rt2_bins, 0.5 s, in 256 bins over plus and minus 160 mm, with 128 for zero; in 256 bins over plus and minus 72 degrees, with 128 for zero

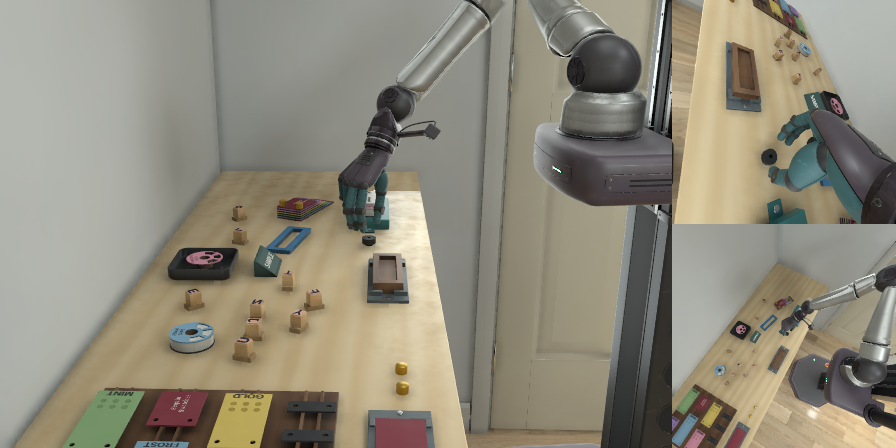R 437 -140 48, 0 0 -100, 66 75 0, 40, tips 15 19 124, 24 74 125, 7 75 125, -10 40 66, -21 39 60. Base. Camera 580 1262 516, -5 -95 -32, -100 6 -1

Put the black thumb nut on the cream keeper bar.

0 128 129 112 128 128 128 160 128 130 128 128 126 128 127 126 128 128 128 127 128 127 128 128 128 128
